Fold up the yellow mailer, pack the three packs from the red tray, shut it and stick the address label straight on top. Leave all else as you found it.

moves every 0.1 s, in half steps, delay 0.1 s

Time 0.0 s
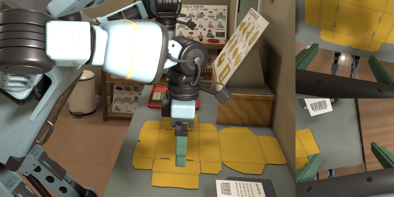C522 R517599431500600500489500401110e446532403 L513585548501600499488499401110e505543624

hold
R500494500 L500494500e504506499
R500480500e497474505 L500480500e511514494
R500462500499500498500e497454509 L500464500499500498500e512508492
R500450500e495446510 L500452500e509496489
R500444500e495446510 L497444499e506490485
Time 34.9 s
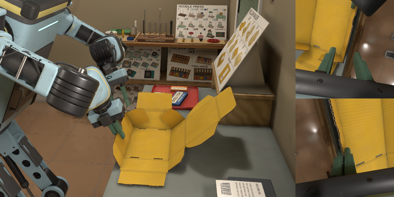C522 R477640527543589515590459489002e456569445 L477627556535590473408539508040e462594649

hold
hold
hold
L514530498
L526558498500498500500
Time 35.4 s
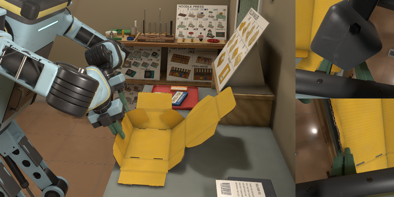C522 R477640527543589515590459489002e456569445 L477629551538590477409541510040e465597639

L526558500
L520546498
L516536498
L512528498e498500504
L508514500
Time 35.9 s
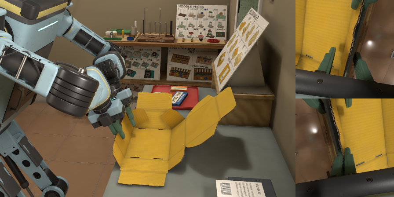C522 R477640527543589515590459489002e456569445 L483643551538590477409541509040e462600640

L504504500
hold
L500500500500500500460
hold
hold
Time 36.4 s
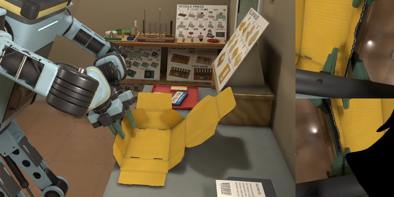C522 R477640527543589515590459489002e456569445 L483644551538590477409541509023e462600640

hold
R498504500498500502500
hold
R498504500500500500520
hold
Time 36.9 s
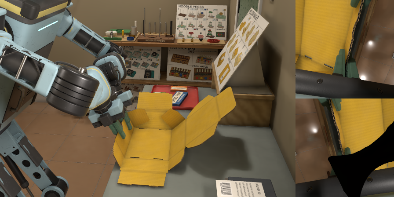C522 R477640527542589515591459488004e456569445 L483644551538589477409541509002e462600640

hold
hold
R498496500
R488476496
R478454492 L498502500
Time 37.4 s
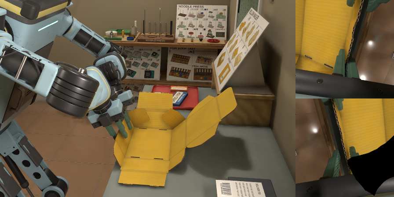C522 R476640527542590514591459489022e456569445 L483644551538589477409541509002e462600640

R476444492
R476450488502500502500
R478470476512504504500e472480454
R482490462524510508478 L496502500500502502500
R484498454530512510500
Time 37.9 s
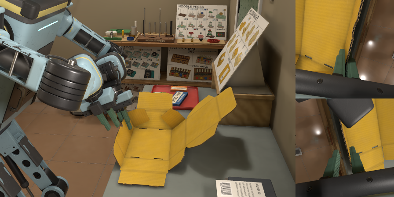C522 R470628522541589519591462484022e452563439 L483644551538589477409541509002e462600640

R486500454532514508500 L494500498500502502500
R486502456532512508500
R486504456532512508500
R484508456532512508500
R482514456532512508500
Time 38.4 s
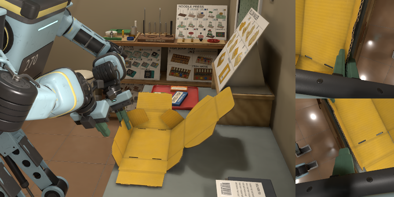C522 R466629508538582543590479462000e423563414 L482644551538590477409541510002e462600640

R484518458532512510500
R484522460532512510500
R484522460532512508500
R486520462530512508500
R494512476518508504500
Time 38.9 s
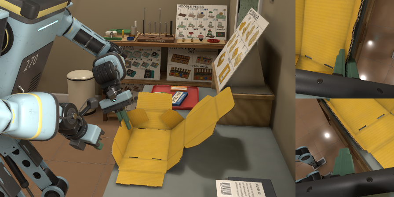C522 R462634498537571560586498449000e406562407 L482644551538590477409541510002e462600640

hold
R500500500502500500500
hold
hold
R516520514500502500500
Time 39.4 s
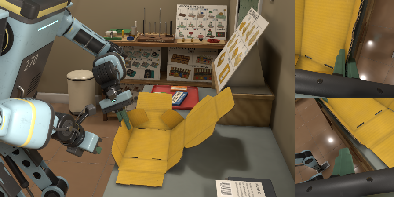C522 R461635496538567563585502447000e401561406 L482644551538590477409541510002e462600640

R532540528502504500500
R538544528504506502500
R540536520504510504500
R542520502506514512500
R544502486510518520500e536482508
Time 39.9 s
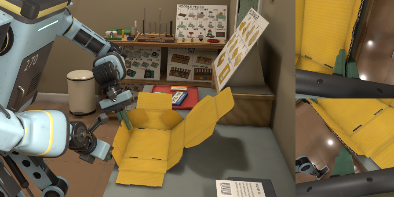C522 R470644501540567563581506442000e411570410 L482644551538590477409541510002e462600640

R546488486512520524500e540466506
R544484494512520526500e546462510
R542482506510518528500e550468515
R540484518508516528500e550476519
R532488530508516530500e550484523 L498502500
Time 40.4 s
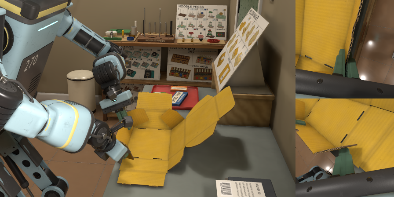C522 R482641500535569563565531431000e422562413 L483644551538589477409541510002e462600640

R526488536508516530500
R520492538508516528500
R514496540508518528500
R502502544508518530500
R494506546508518528500
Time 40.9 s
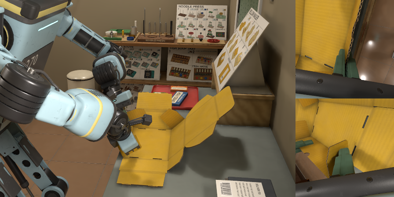C522 R487639511525573564541552425000e434561420 L482644551538590477409541510002e462600640

R484510546508518528500
R476512540506516528500e524504520
R482508524504510516500
R496502502500504504500
R518494462496502500500
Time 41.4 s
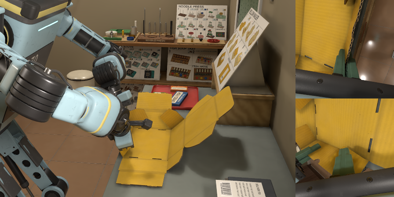C522 R484641520518574565519562424000e441563426 L482644551538590477409541510002e462600640

R537490426490504498500
R547488411486508498500
R551492411482510498500
R557498417476512500500e502472498
R559504425472514504500e520470512
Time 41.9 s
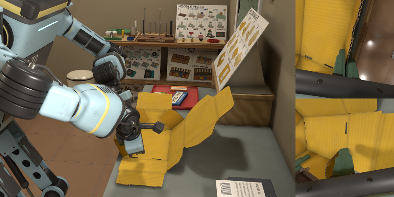C522 R495639500523581554515552416000e436559421 L482644551538590477409541510002e462600640

R565508435470516506500e532474524
R569512445470518506500e542484534
R578512457476516508500e548494543
R582512467484514508500e551506549
R588510483494510508500e549518555
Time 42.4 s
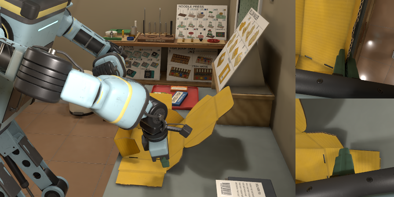C522 R514641485523593530499531405000e445554428 L482644551538590477409541510002e462600640

R582512495502506508500
R556506511516500502500
R522506524528496496500
R506504530534494494500
R500502532534494494500
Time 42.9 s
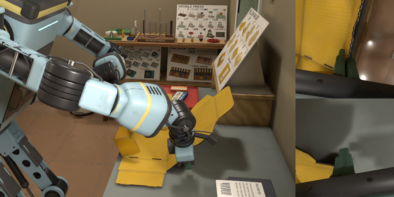C522 R529644487520589542496543410000e453563439 L482644551538590477409541510002e462600640

R476504530526496494500
R448504525518498492500
R436496521516498492500e453500450
R428494525514496498500
R434490533512496500500
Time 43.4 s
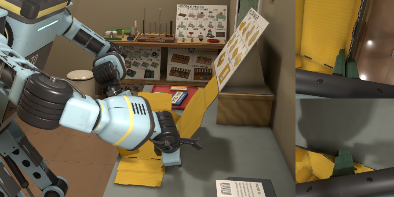C522 R517641493525576561503562422000e442569428 L482644551537590477409541511002e462600640

R446486545510496500500
R469484558
R487486566
R507494566e536490530
R525504562e542498542
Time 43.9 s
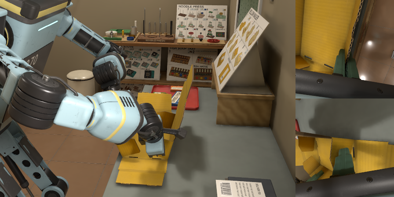C522 R510638506524573564504565424000e441567427 L482644551538590477409541510002e462600641

R541516550e541516548
R546526534e535526548
R530520518
R508502502500500498500
R472484470498494494500
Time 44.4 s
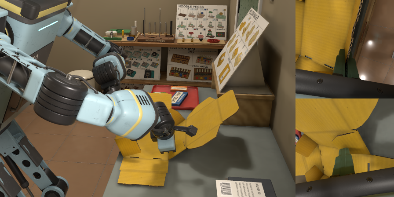C522 R518642516523573565504566425000e450570438 L483644551538590477409541510002e462600640

R447470439496488490500
R451476415496482486500
R467486404494476482500e439494445
R463482410492472480500
R451470419492472480500
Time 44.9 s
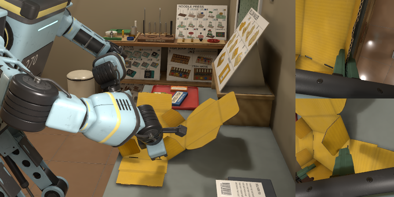C522 R508636497523573565525560424000e438567424 L482644551538590477409541510002e462600640

R451472415492472480500
R463480408494470480500
R475492402494470480500e452494475
R485498408494472482500e464492482
R493500442496482488500
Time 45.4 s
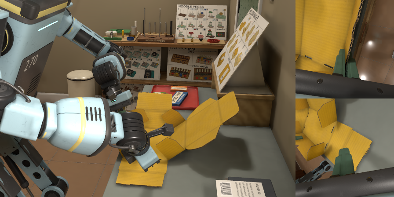C522 R498631472520573565555547431000e420564413 L482644551538590477409541510002e462600640

R498500482
hold
hold
hold
hold
R502502500498490492500 L500494502488500502500
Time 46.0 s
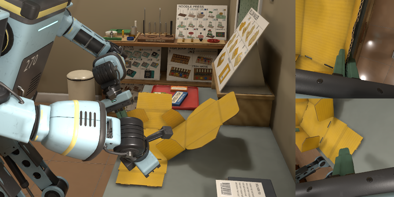C522 R497631467519573565561544434000e418564412 L482644551538590477409541510002e462600640

R502502500494480482500 L500488506476500504500
R500500500494476480500 L500486508470500506500
R500498500494478480500 L500486508470500506500
R500500500496486488500 L502486508472500504500
R500500504498494496500 L502486506474500504500
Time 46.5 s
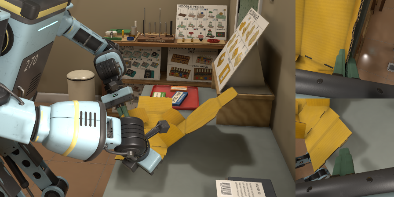C522 R497631467519574565577530444000e418565412 L483640552535583457408540502002e456599651

R504500530498488492500 L500492504484498504500
R509500558496478486500 L500500502496498502500
R511500570496474484500 L500508496510500500500
R513500568496474484540e538504520 L500514494522500498500
R524500546500476486540 L498516492528500498500
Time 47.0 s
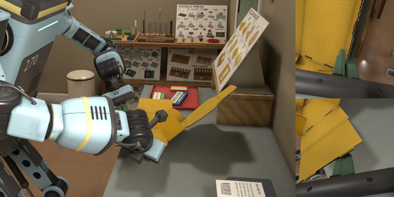C522 R499631479515574566588520457000e422567414 L483640553535581454408540500002e453599656

R538498526502478488540 L498516492528502498500
R542500516504478490540 L498516492528502498500
R546500516504480490540 L498516494528502498500
R554502513504482488540 L500510496518502500500
R562500513504484486540
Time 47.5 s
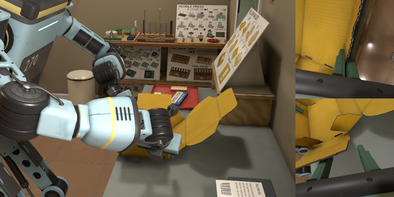C522 R512631486508570571597509479070e437572425 L482644551538589477409541510002e461601640

R566500513502486486540
R564500511502488486500e549508551
R540500506502494490500e530502532
hold
R500500500
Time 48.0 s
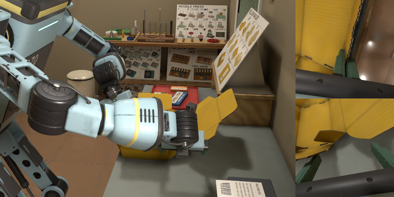C522 R524631488509568573599500488110e446574435 L483644551538589477409541510002e461601640

hold
R502500504
R508500524506498500500
R512500544512498500500 L500502500500502504500
R509500548516498500500 L504502500502502518500
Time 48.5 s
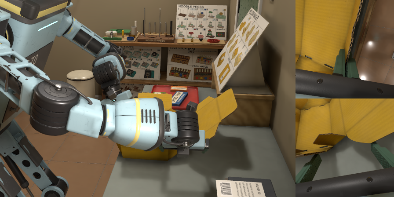C522 R525631492508566575599500489110e447575436 L482644551538589477409541510002e461601640

R496496544518500498495 L506502498504500530500
R468488530516502498500 L508502498504500536500
R442478519514500498494e451502449 L508502498504500538500
R438472511512500498500e451494447 L508502498504500538500
R442476509510500500500e456496456 L508500498504500536500
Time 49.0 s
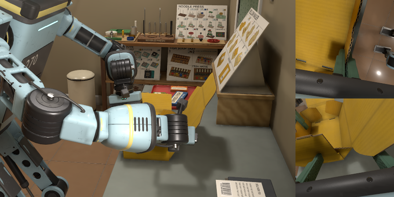C522 R515626500509554584599500489100e440578431 L484643551507598480401510510002e465597637

R450480509508500500500e460498464 L506500498502500522500
R458484510508500500500e468498474
R474494524508500500500
R492500538508500498500
R502512540510504496500
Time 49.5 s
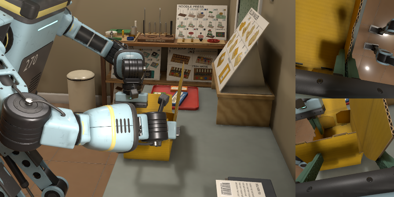C522 R506623504510548587599500489100e434578425 L485643550499598481401501510002e466596635

R504518534512510494500
R502522524510512494500
R502528520506514494500
R502530516502514494500
R498528510498512492500
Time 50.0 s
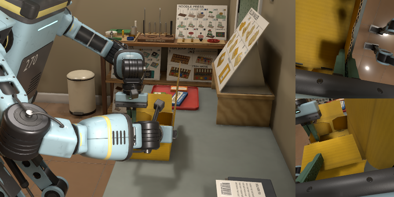C522 R508627511520540589598496479100e432585427 L485643551498598481400500510002e466596635

R494528506496508494500
R494524504494504498500
R496518504
hold
R498510504498498500500
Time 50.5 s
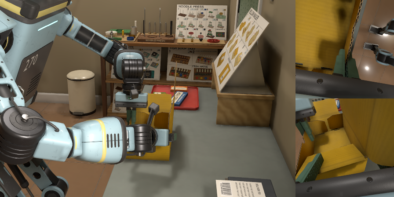C522 R507631512527541587596493473100e429587426 L485643551498598481400500510002e466596635

hold
hold
L502500498500502502520
hold
hold
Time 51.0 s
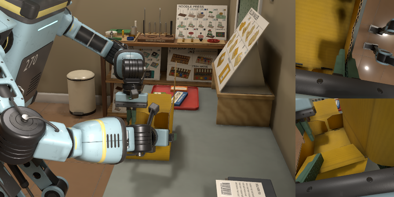C522 R507631512527540587596493473100e429587426 L485643551498598481401500510010e466596635

L502500500500500500500
L500496502
R498510500 L500470506
L502442512
L502428514e520464512
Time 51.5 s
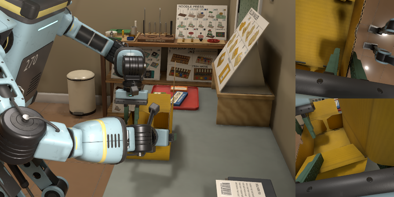C522 R507631512527540587596493473100e429587427 L485639551498598481401500510022e467595636

L504430518500498500500
L506440530494490506500
L510450542488480512478
L513456550486474516500
L513458550486474516500
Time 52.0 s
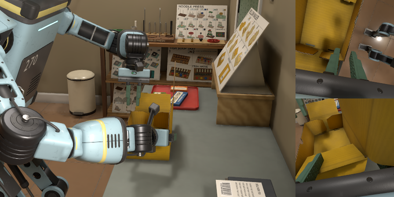C522 R507631512527540587596494473100e429587427 L487620561494596473400493497008e467587647

L513458550486474516500
L517460550484474516500
L525470552484474514500
L531484554486474514500
L539500554486474516500
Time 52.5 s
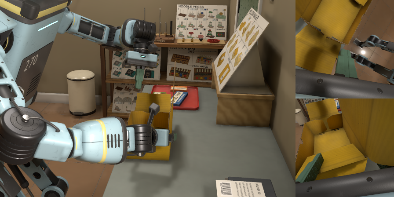C522 R507631512527540587596494473100e429587427 L492611576490590457406477475000e459584662

L543510550486474514500
L545516548486474514500
L545516548484474514500
L545516548484474514500
L543520550486474514500
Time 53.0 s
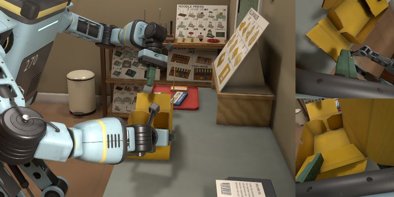C522 R507631512527540587596494473100e429587427 L503614588490582443417462459000e452584669

L532530546486474514500
L520542540486474514500
L508546526492476516500
L502542504498476516512
L498530468502478514500
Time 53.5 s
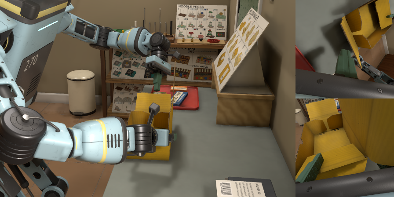C522 R507631512527540587596494473100e429587427 L509625598495574433438445445000e445588673

L493520442502480510533
L495514442498478510500e506512486
L493524448496474514530
L500518458496470514500
L500514462494468514522
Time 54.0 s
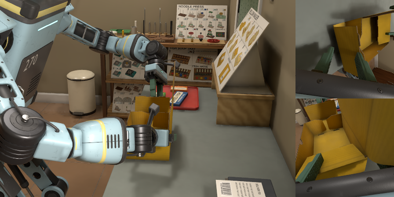C522 R507631512527540587596494473100e429587427 L508629585501572431456438435054e446591670

L500508460494466512500
L498502454494466510500
L493498446496466506500
L493496442498466502500
L493500442502468496500
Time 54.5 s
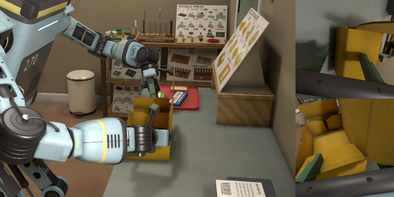C522 R507631512527540587596494473100e429587427 L508630573517569430484432429069e445595667

L493504446508472488493
L498514456518478482500
L502524466526484480489
L506524480530490482500
L508524492532494486494
